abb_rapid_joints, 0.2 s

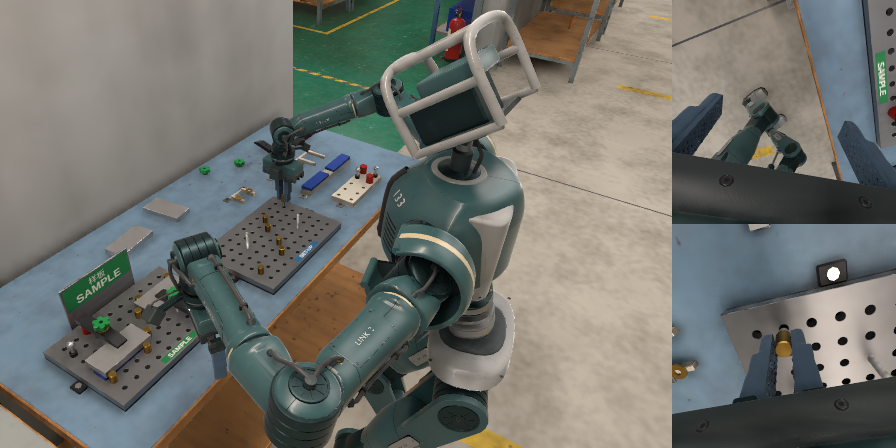R joints 96 50 -113 84 -84 73 -45, 515 -320 61, -1 0 -100, -98 22 1, 15. L joints 118 77 -109 117 99 -94 86, 373 349 195, 0 0 -100, 72 -70 0, 110. Torso joints 389. Base. Camera -1 888 941, 23 -77 -60, -95 -31 5
T_ROB_R: MoveAbsJ [96.2,49.8,-113.2,83.7,-83.7,72.6,-45.3], vmax, fine, tool0;
T_ROB_R: g_MoveTo 14.7;
T_ROB_L: MoveAbsJ [117.6,76.8,-109.3,117.5,99.1,-94.0,85.7], vmax, fine, tool0;
T_ROB_L: g_MoveTo 110.0;
Set_torso [388.7];
Set_base [0.0,0.0,0.0];

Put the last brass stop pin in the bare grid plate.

T_ROB_R: MoveAbsJ [95.8,49.7,-113.3,83.6,-83.9,72.2,-45.2], vmax, fine, tool0;
T_ROB_R: g_MoveTo 0.0;
Set_base [-0.1,-0.1,0.0];
